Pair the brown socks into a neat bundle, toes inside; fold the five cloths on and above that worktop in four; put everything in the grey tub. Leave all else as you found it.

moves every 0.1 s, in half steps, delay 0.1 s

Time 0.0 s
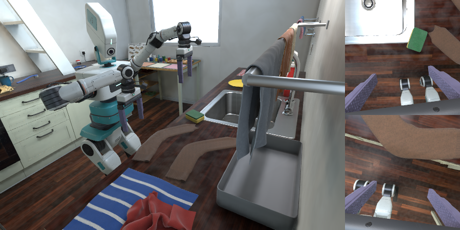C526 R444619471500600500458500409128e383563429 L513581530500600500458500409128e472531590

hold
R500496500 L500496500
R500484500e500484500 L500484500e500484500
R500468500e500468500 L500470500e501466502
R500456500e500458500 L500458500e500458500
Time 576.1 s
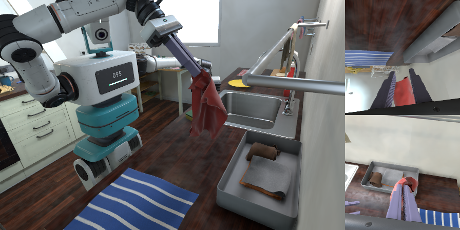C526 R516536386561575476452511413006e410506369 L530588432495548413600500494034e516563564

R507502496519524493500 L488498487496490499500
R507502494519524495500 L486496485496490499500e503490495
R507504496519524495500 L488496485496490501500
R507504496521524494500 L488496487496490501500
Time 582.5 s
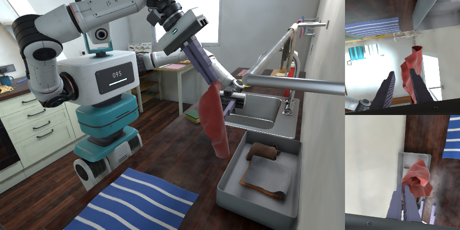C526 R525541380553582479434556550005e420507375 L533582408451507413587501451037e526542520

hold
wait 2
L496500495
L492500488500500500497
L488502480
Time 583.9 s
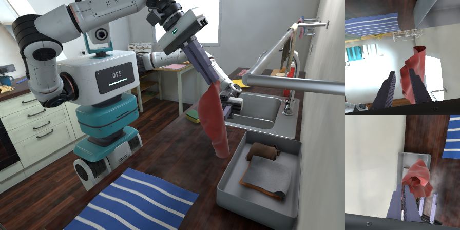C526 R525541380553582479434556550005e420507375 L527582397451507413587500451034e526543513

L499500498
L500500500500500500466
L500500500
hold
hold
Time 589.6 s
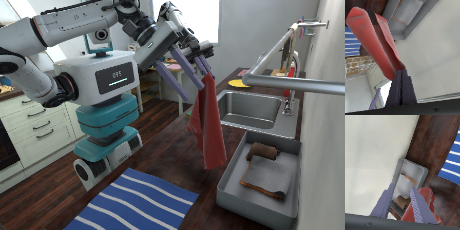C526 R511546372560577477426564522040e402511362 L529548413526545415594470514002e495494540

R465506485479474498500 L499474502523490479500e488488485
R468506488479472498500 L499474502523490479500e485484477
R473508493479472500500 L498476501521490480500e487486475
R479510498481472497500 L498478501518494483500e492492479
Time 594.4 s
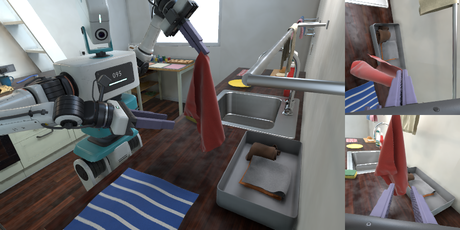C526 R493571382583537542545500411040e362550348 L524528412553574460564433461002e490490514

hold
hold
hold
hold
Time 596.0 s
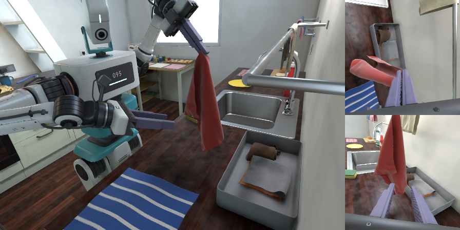C526 R493571382583537542545500411040e362550348 L524528412553574460564433461002e490490514

hold
hold
hold
hold
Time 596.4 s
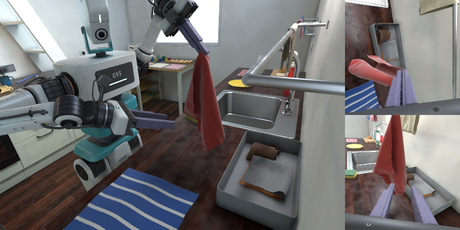C526 R493571382583537542545500411040e362550348 L524528412553574460564433461002e490490514

hold
hold
hold
hold
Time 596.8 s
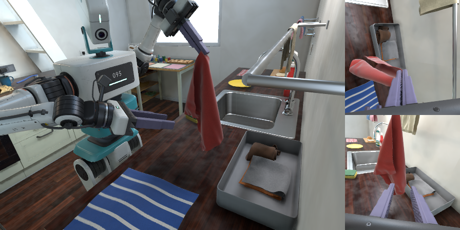C526 R493571382583537542545500411040e362550348 L524528412553574460564433461002e490490514

hold
hold
hold
hold
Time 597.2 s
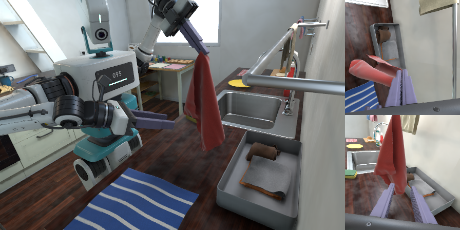C526 R493571382583537542545500411040e362550348 L524528412553574460564433461002e490490514

hold
hold
hold
hold
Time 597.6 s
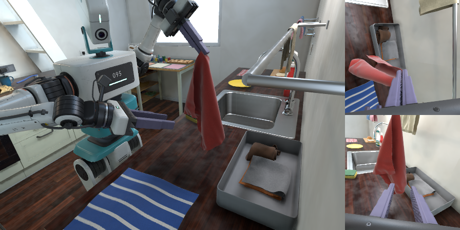C526 R493571382583537542545500411040e362550348 L524528412553574460564433461002e490490514

hold
hold
hold
hold
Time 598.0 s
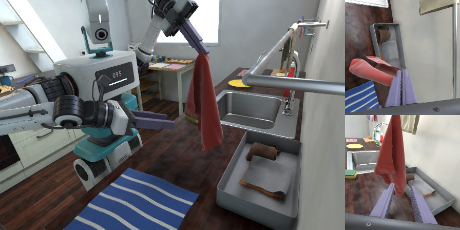C526 R493571382583537542545500411040e362550348 L524528412553574460564433461002e490490514

hold
hold
hold
hold
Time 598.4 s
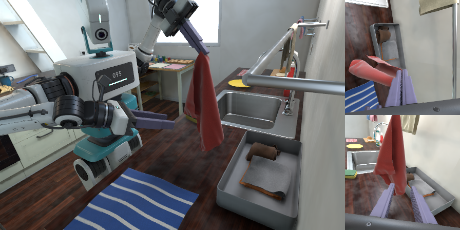C526 R493571382583537542545500411040e362550348 L524528412553574460564433461002e490490514

hold
hold
hold
hold
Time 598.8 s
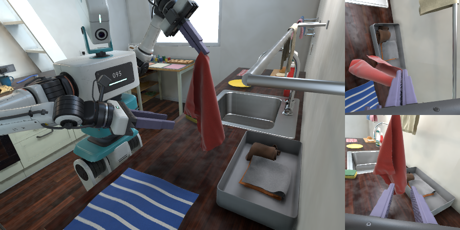C526 R493571382583537542545500411040e362550348 L524528412553574460564433461002e490490514

hold
hold
hold
R498500501 L501500502500506500500
R495502504499498498500 L499502502500512500500
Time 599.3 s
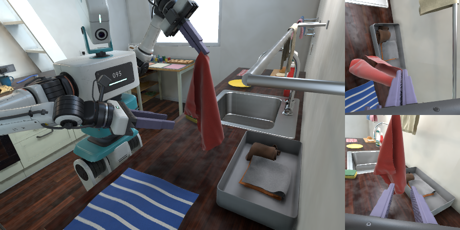C526 R493571382583537542545500411040e362550348 L524528412553574460564433461002e490490514

R493504506499496498500 L499504502502518501500
R493506506501496498500 L499504502502520501500
R491506505501496498500 L497506503503524503500
R489506507501494498500 L497504505503528503500
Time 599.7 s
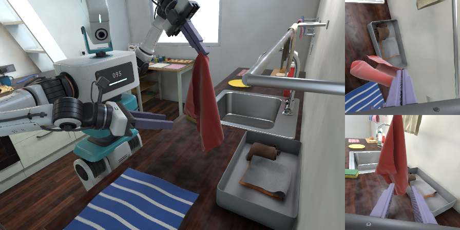C526 R492571383583536543547500412040e361551349 L524529413548575454559434453002e494492518

R492506508503494497500 L497504505502528501500
R494506508503494497500 L497506505502526501500
R492506508501494498500 L495508505503526503500
R492508510501494498500 L495506504503528503500
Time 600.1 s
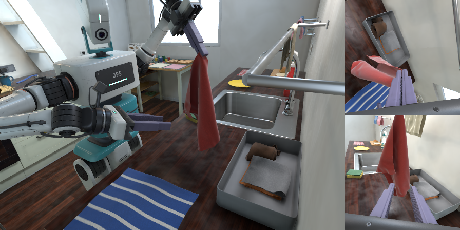C526 R490573385581533548550500414040e360553349 L523530414536577447549436441002e500496523

R494508510501494498500 L497504505503528503500e520518511
R496508507501496498500 L497504505503528503500
R496506507501496496500 L497506503502528501500
R496506509503494495500 L497506503502528501500
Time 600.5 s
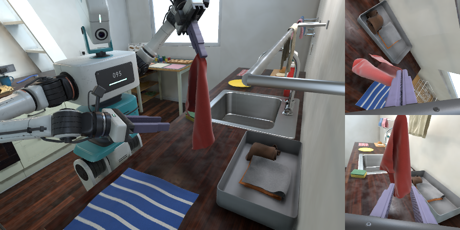C526 R488574387580532551554500416040e359554349 L522531415522579442537438430002e505501525

R498508509503494497500 L497506503504526501500
R498508509502494499500 L497504503504526501500
R498508509501494498500 L497504503502528501500
R501508510501496498500 L497504503502528499500
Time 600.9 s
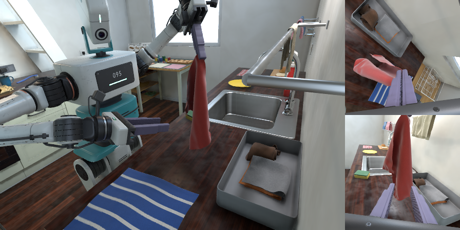C526 R488576389578529555557500418040e360555349 L522532416510580441522441423002e510506525

R501508512501496498500 L497506505502528499500
R501506512501494498500 L495506504502528499500
R501508512503494497500 L497504503504528499500
R502508514503494497500 L497506503504526499500
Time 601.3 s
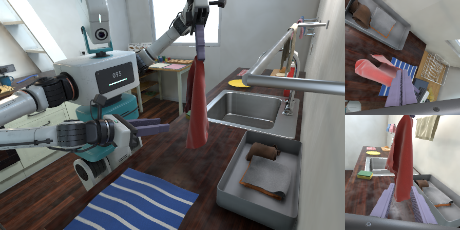C526 R488578391577527558561500420040e361556349 L521533416497581441504441419002e513510524

R502510514501494498500 L495506504502526501500
R504508515501496498500 L497504505502528501500
R504508515501496498500 L497504505504528499500
R504508515501494498500e514516498 L497506503504526499500
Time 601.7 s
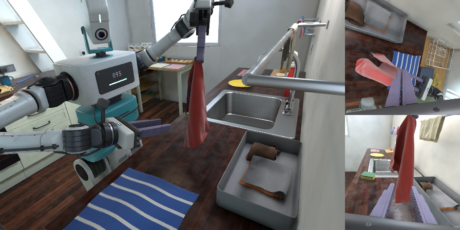C526 R489580394575524562564500423040e363558348 L520534417484582445487443419002e515513519

R504508513501494498500e514520498 L497506503502524499500
R504508513501496498500e512516499 L497504503502522499500
R505504511502498499500e506510498 L499504502502518499500
R502504508502498499500e506510498 L499502502502514499500e496498487
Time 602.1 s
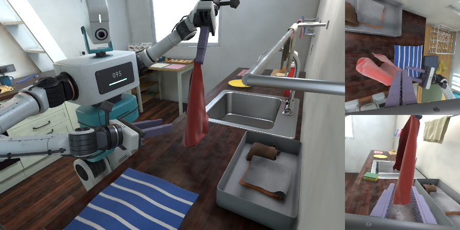C526 R489581397573522565567500426040e366561348 L519536418475583451472445421002e515515514

R501502504 L499500502
L498498501500502500500
L500500500
hold
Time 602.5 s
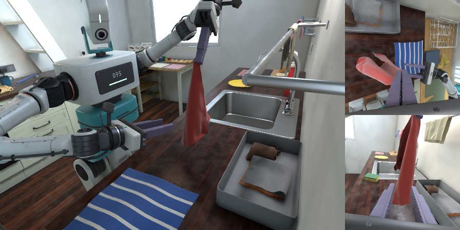C526 R490582399572521566568500426040e367562348 L519536419472584453467446423002e515515512

hold
hold
hold
hold
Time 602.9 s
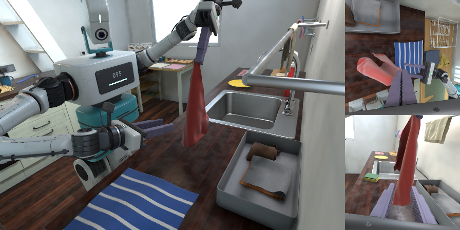C526 R490582399572521566568500426040e367562348 L519536418472584453467446423002e515515512

hold
hold
hold
hold
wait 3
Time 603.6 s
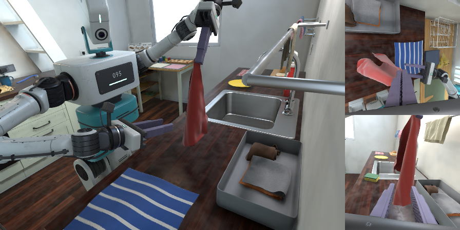C526 R490582399572521566568500426040e367562348 L519536418472584453467446423002e515515512

hold
hold
hold
hold
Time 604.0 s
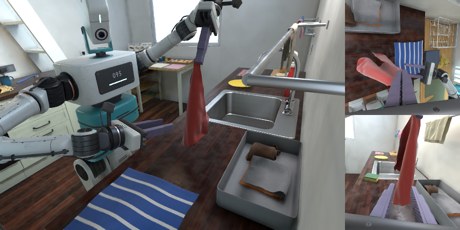C526 R490582399572521566568500426040e367562348 L519536418472584453467446423002e515515512

hold
hold
hold
hold
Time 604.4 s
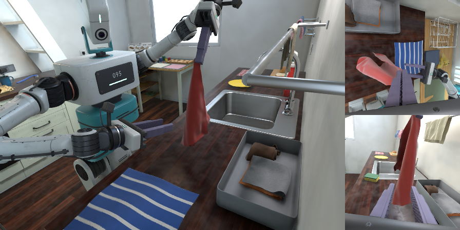C526 R490582399572521566568500426040e367562348 L519536418472584453467446423002e515515512

R499502511501500498500
R500502521501502498497
R500502531503502497500e501516502
R502502537505502495500e499524502
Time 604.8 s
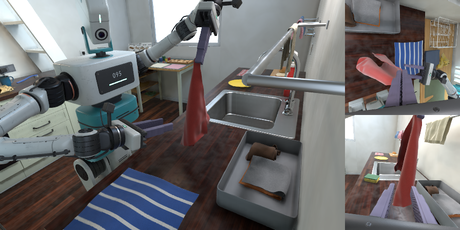C526 R490582401573520566567500426040e366563348 L519536418472584453467446423002e515515512

R505502542505504495497e505526503
R508502543505504495495e509524502
R512502542505502495500e517528502
R516502541505502495500e519530501
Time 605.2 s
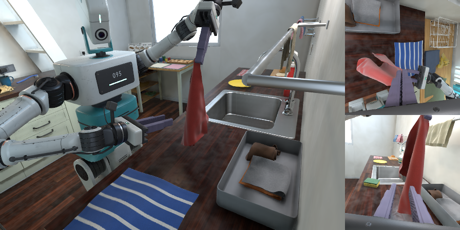C526 R491582409575516565565500424032e367568348 L519536418472584453467446423002e515515512

R517504539505504495500e524532504
R519504538505504495496e528528503
R525502537e537516498
R529504531e545504496
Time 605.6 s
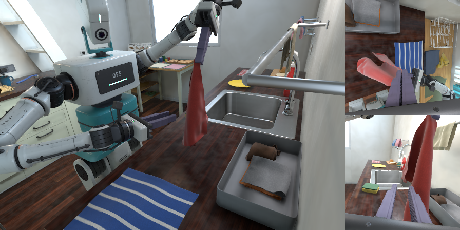C526 R495583419577509563563500423028e373575349 L519536418472584453467446423002e515515512

R532504526e544494494
R531504521
R527504515
R522502511
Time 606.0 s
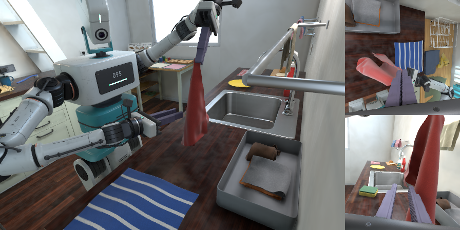C526 R501584425577509563564500423028e383575348 L519536418472584453467446423002e515515512

hold
R502500501
hold
hold
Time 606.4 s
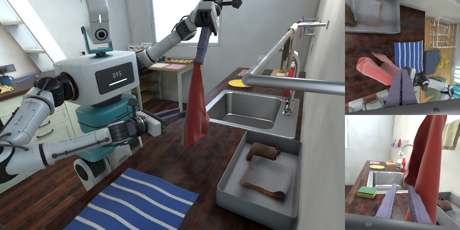C526 R504584427577509563563500423028e386575348 L519536418472584453467446423002e515515512

hold
hold
hold
hold
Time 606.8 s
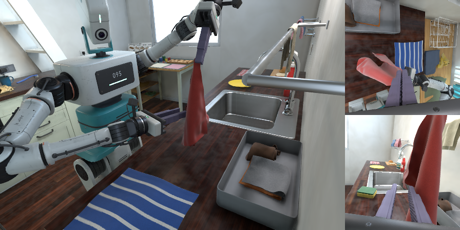C526 R504584427577509563563500423028e386575348 L519536418472584453467446423002e515515512

hold
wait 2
R506500498500504500500
R511500495500506500500
R516500498500506500500
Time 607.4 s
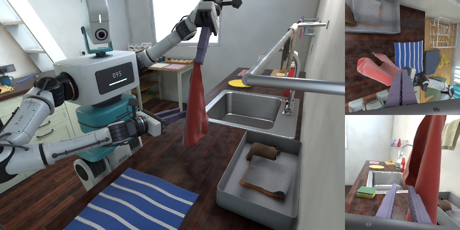C526 R505584426578509562562500422028e387574348 L519536418472584453467446423002e515515512

R518500499500506500500
R520500505
R521502509
R520504513
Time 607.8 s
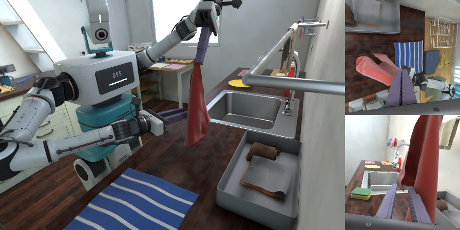C526 R509584426580509559560500420028e391571348 L519536418472584453467446423002e515515512

R517504518
R515502517
R510502514
hold
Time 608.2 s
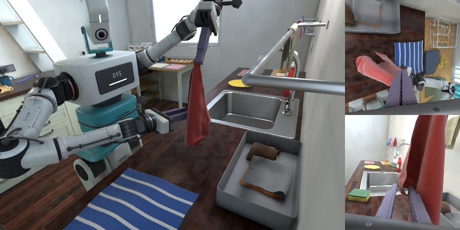C526 R513585430580509559560500420028e397570348 L519536418472584453467446423002e515515512

hold
hold
hold
hold
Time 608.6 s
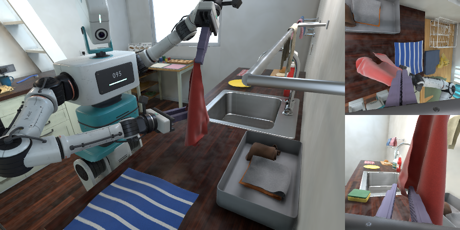C526 R513585431580509559559500420028e398570348 L519536418472584453467446423002e515515512

hold
hold
hold
hold
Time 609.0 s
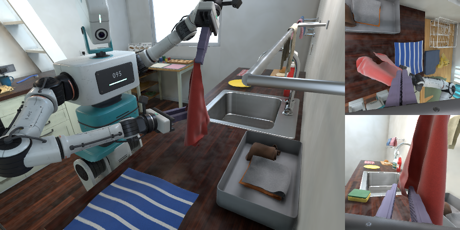C526 R513585431580509559560500420028e398570348 L519536418472584453467446423002e515515512

hold
hold
R500500500500500500472
hold
hold
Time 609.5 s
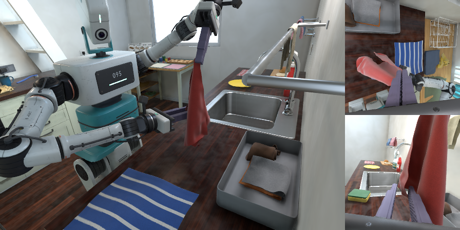C526 R513585431580509559559500420028e398570348 L519536418472584453467446423002e515515512

hold
hold
hold
hold
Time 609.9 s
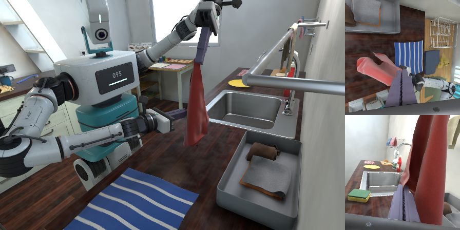C526 R513585431580509559559500420002e398570348 L519536418472584453467446423002e515515512

hold
hold
hold
hold
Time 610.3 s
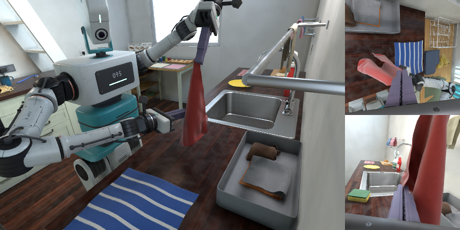C526 R513585431580509559559500420002e398570348 L519536418472584453467446423002e515515512

hold
hold
hold
hold
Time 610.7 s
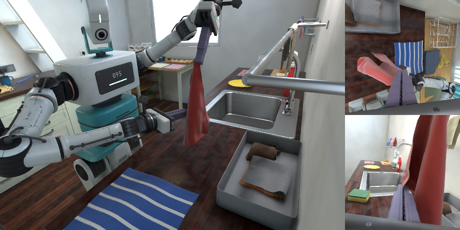C526 R513585431580509559559500420002e398570348 L519536418472584453467446423002e515515512

hold
hold
hold
hold
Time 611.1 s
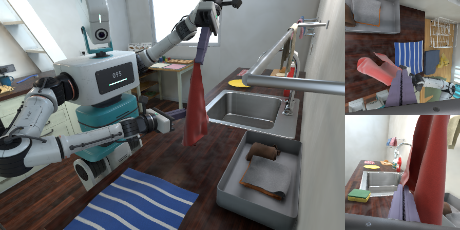C526 R513585431580509559559500420002e398570348 L519536418472584453467446423002e515515512

hold
hold
hold
hold
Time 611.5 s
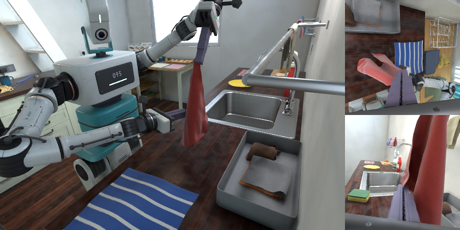C526 R513585431580509559559500420002e398570348 L519536418472584453467446423002e515515512

hold
R496496495496500501500 L501500504500496500500
R492492488491500505500 L503500510500490500500
R486490481487500506500 L502500514501486502500
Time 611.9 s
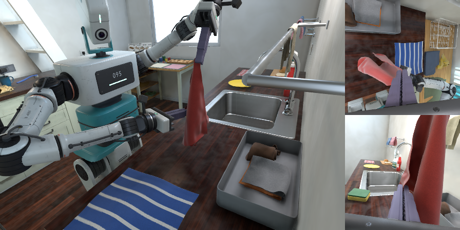C526 R513584430580510559559499420002e398568348 L519536419473584452469446422002e515515513

R485490475483500507500 L503502518501482502500
R482488472482498509500 L503502520501480502500
R482484472480498510500 L501502520501478504500
R479482470478500510500 L500504521501476504500
